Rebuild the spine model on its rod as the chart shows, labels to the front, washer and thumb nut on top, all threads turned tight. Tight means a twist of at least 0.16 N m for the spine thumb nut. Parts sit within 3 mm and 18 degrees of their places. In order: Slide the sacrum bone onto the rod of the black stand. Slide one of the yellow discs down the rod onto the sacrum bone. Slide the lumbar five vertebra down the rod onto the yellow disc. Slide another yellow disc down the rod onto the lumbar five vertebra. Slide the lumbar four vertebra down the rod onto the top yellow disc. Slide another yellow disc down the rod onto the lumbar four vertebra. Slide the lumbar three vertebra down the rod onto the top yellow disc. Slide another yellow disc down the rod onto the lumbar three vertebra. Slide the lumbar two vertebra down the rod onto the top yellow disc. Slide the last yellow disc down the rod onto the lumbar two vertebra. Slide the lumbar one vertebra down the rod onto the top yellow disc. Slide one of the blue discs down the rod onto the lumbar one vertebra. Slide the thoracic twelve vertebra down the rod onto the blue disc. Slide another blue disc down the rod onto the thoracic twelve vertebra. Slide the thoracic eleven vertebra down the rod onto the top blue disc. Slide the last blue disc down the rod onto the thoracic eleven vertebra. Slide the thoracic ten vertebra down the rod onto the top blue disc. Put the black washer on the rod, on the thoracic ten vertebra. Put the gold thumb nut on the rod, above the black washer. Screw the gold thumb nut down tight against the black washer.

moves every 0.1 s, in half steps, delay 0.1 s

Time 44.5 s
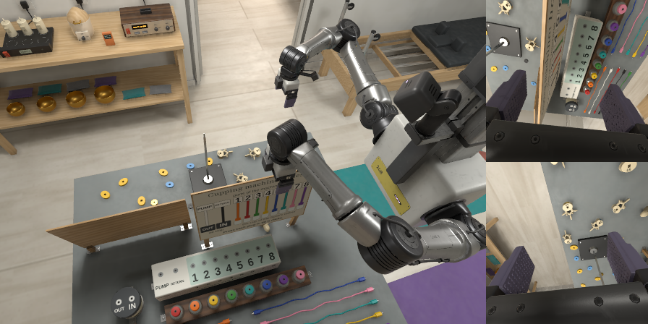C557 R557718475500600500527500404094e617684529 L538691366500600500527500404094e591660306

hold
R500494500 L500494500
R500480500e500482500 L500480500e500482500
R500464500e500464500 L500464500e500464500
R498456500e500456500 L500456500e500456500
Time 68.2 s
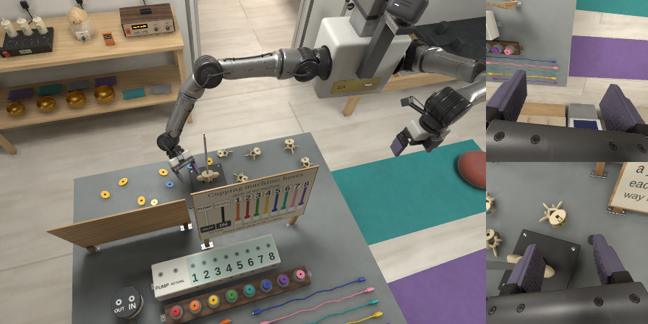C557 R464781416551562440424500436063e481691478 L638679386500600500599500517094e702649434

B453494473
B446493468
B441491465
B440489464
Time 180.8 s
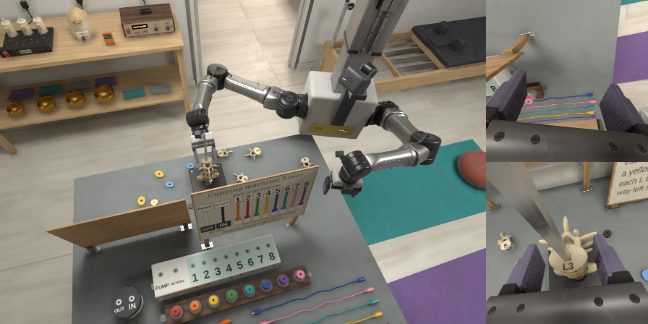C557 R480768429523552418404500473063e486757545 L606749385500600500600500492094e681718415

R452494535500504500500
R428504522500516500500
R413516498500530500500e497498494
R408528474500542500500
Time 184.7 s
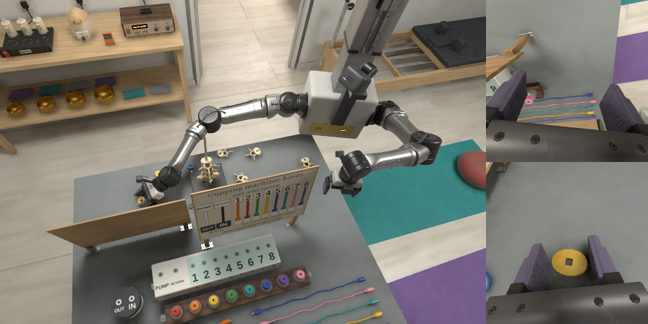C557 R404812402424551460454500589046e480773489 L606749385500600500600500492094e681718415

hold
hold
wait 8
R500484500
R502466500
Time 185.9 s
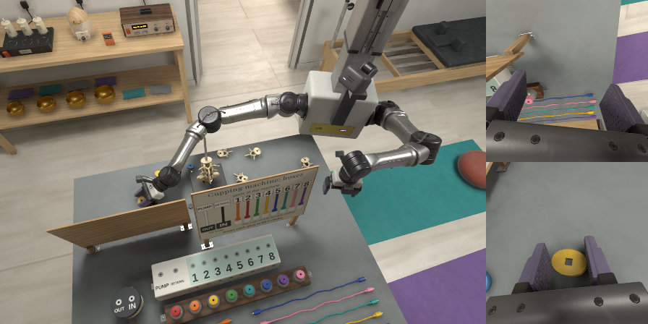C557 R404812402424551460454500589043e480773489 L606749385500600500600500492094e681718415

R509444505
R517426510500496500500
R528416516500486500500
R539412521500474500500
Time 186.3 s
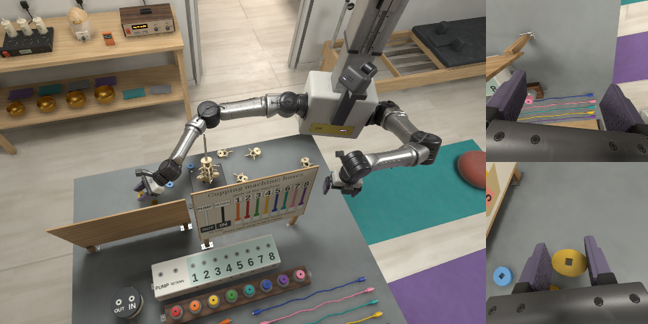C557 R407798403425551458451500587043e479769494 L606749385500600500600500492094e681718415

R548410524500464500500
R554410525500456498500
R558412526500454498500
R560414528500454500500e505476568
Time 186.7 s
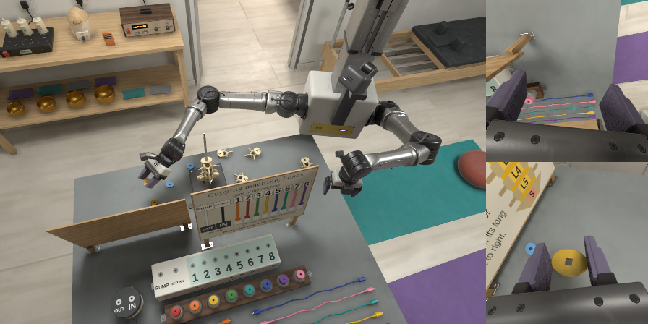C557 R418779408439551439429500571043e478761510 L606749385500600500600500492094e681718415

R563414530500452500500e506486558
R563414530500452500500
R563412530500452498500
R563414530500452498500
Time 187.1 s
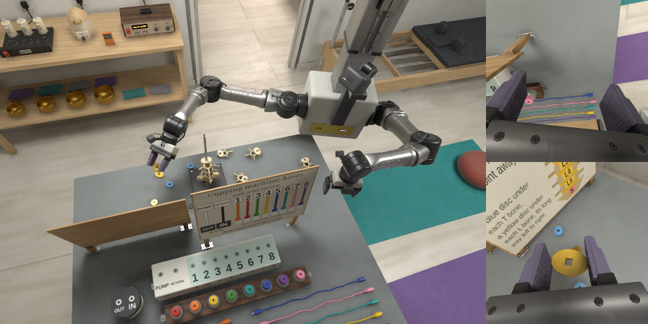C557 R432760415463551423409499542043e479757523 L606749385500600500600500492094e681718415

R563414530500452500500
R563414532500454500500
R565412532500454498500
R567412531500452498500
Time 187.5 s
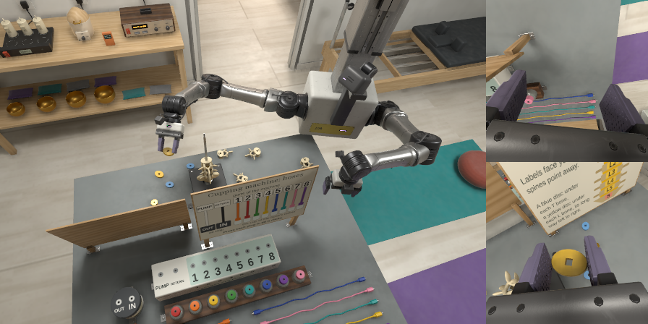C557 R446741422492552415400499509043e480756527 L606749385500600500600500492094e681718415

R569414529500452500500
R574418524500452500500
R581428519500454498500
R584442511500456498500
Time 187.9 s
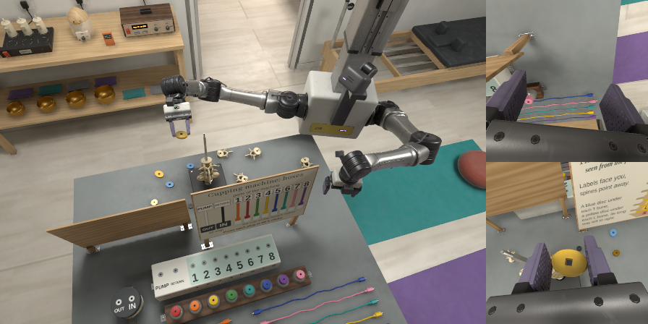C557 R461723429522552417403499474043e479756520 L606749385500600500600500492094e681718415

R583462501500466498500
R574480492500476498500
R557492488500484500500
R537500489500490500500
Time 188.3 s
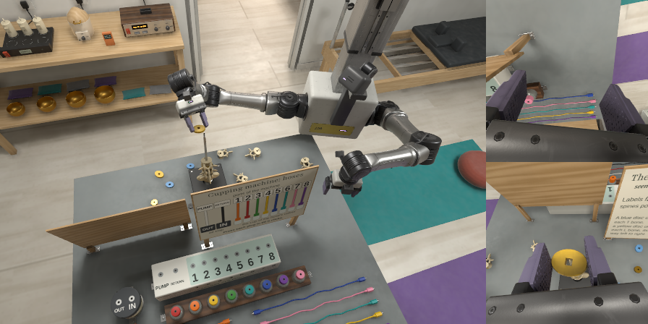C557 R478716429540551424412500453043e478756511 L606749385500600500600500492094e681718415

R517502492
hold
R500500500
hold
R500502500
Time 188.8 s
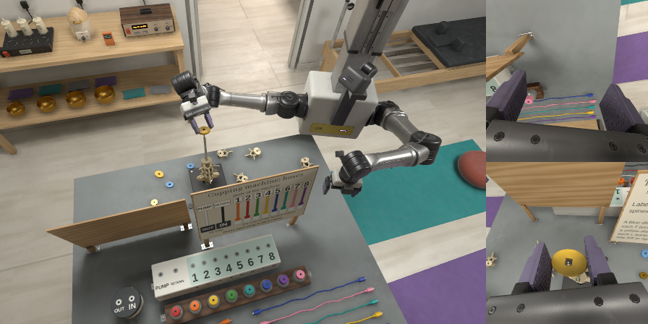C557 R481716427542551425413499451043e478756510 L606749385500600500600500492094e681718415

R500508502500498498500
R500514502500494498500
R500518502
R498518502500498500500
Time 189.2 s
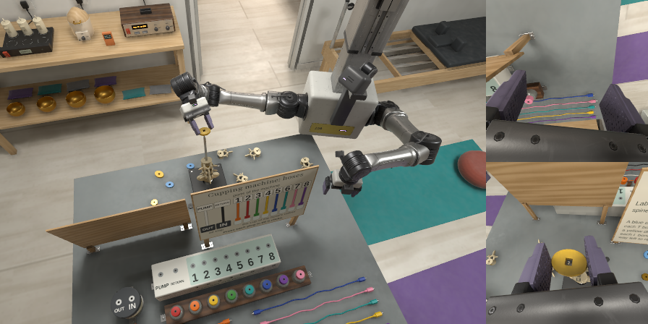C557 R481718428545551426414500448043e478756512 L606749385500600500600500492094e681718415

R498516502
R500512500
hold
hold
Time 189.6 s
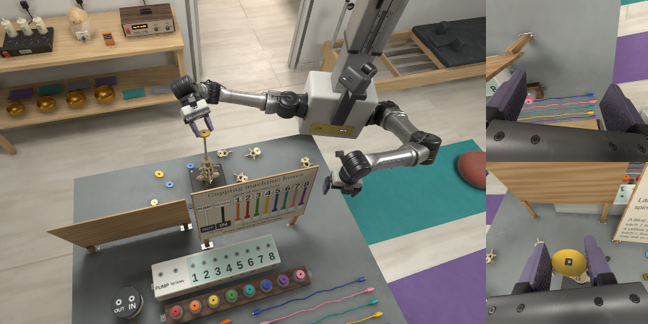C557 R481721428545551427415500448043e478756516 L606749385500600500600500492094e681718415

R500500500
hold
R500502500
R500512500
R500524500
R498534502e502502526
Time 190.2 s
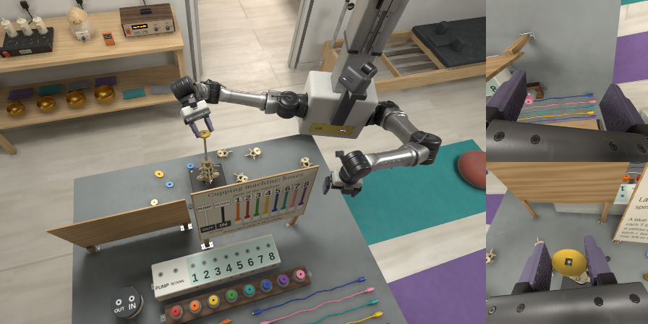C557 R481722428545551427415500448043e478756517 L606749385500600500600500492094e681718415

R500542500
R500558500
R500578500
R500592502
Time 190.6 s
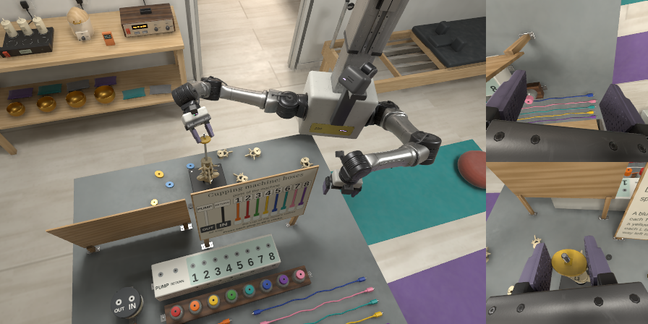C557 R481732428545551427415500448043e479757525 L606749385500600500600500492094e681718415

R498598502
R500594500
R500582500
R500562502e504508514
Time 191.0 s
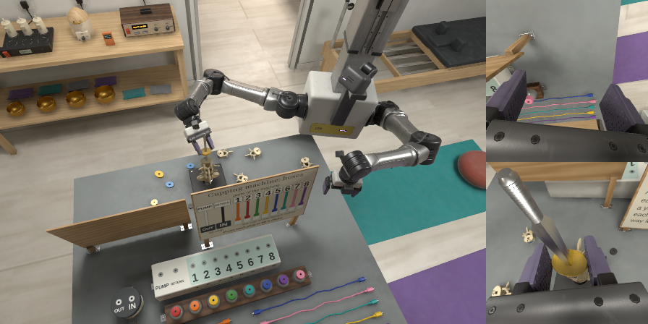C557 R481753428545551427415500448043e482756535 L606749385500600500600500492094e681718415

R500544502
R500528500
R500518500
R500508500
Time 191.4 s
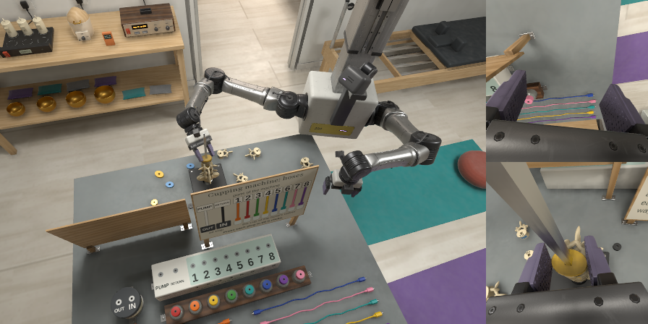C557 R481763428545551426415500448043e483757538 L606749385500600500600500492094e681718415

R500502500
hold
hold
R500500500500500500518 L510492497
L521482491
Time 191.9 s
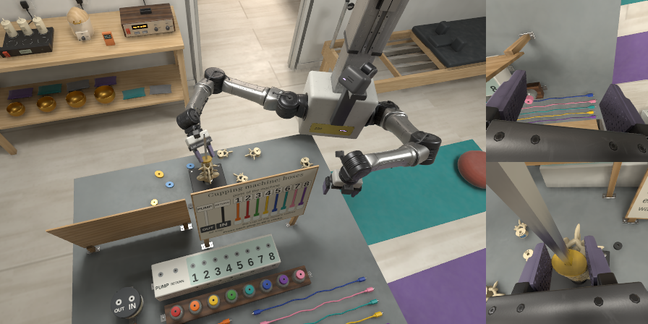C557 R481764428545551427415500448043e483757538 L606749385500600500600500492094e681718415

L538468485
R498500502 L552458479
R495496509 L563448473
R490492515 L571442470e534476514
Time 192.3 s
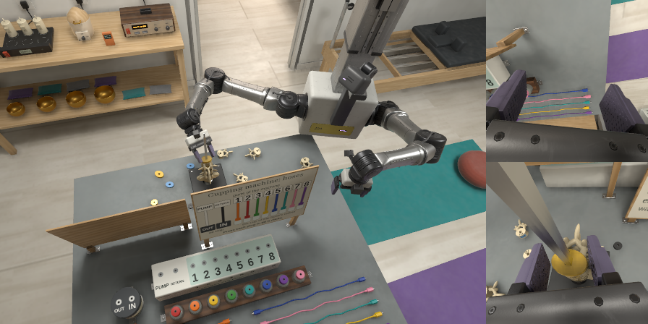C557 R481764428545551427415500448054e483757538 L614742382500600500600500492094e685716416

R482488529 L572438468e532464524
R477484539 L573440470e526464525
R474482544 L567446473e519466524
R475484540 L555456476e511474519
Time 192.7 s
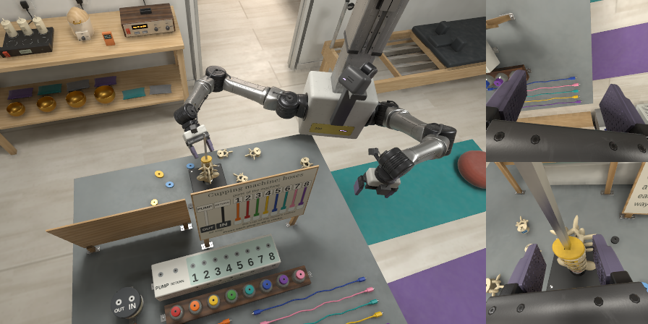C557 R478762434545551427415500448061e485757542 L630729375499600500600501492094e693709420

R480486529 L540466482
R489490520 L525478489
R493496511 L511490494
hold
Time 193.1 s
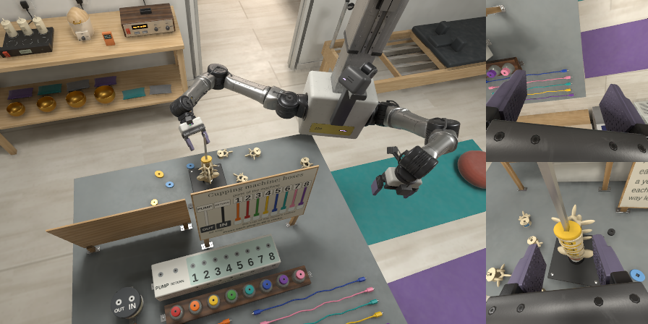C557 R474759441545551427415500448061e486757546 L639721371500600500600500492094e694706423

L500500500
hold
hold
B494498499
B483494496
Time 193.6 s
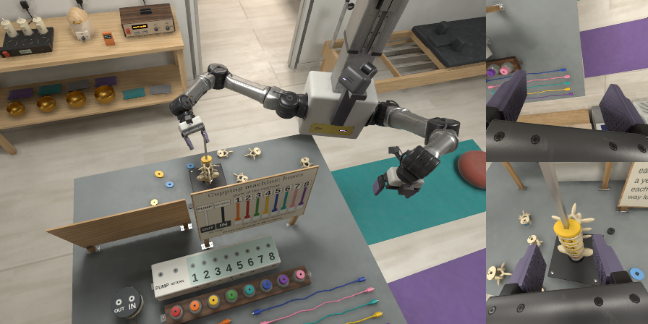C557 R473759441545551427415500448061e486757546 L639721371500600500600500492094e694706423

B471489492
B461485490
B452482488
B446479486
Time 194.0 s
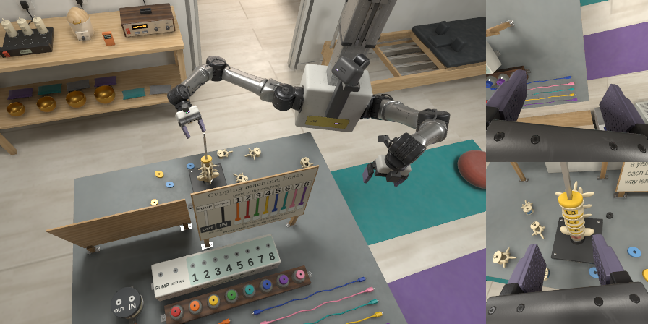C557 R467759459543551426413500450061e484757560 L632721385500600500599500490094e689706433

B443477485
B442476485
B443476485
R502500498 B447477486
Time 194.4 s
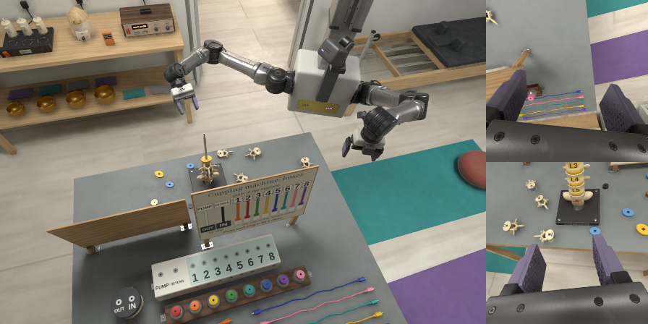C557 R457759493540551424411500454061e478757592 L618721411500600500599500485094e678706456

B454479488
B463482490
B473487493
B484492496
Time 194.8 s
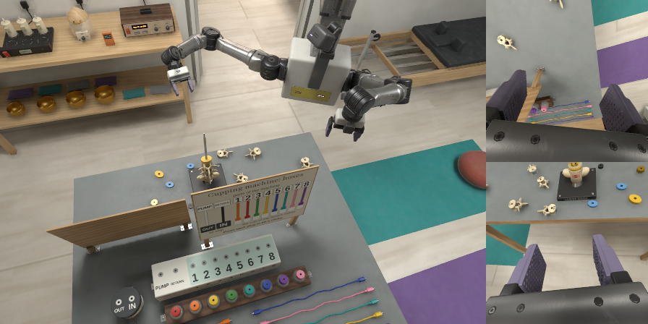C557 R450759519537551422410500457061e474757620 L607721432500600500598500482094e668706476

hold
hold
hold
hold
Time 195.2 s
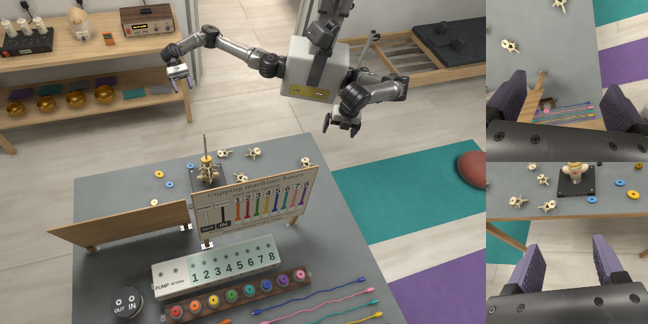C557 R449759522537551422409500457061e473757625 L606721434500600500598500481094e666706480

hold
hold
hold
R513504494500500500503
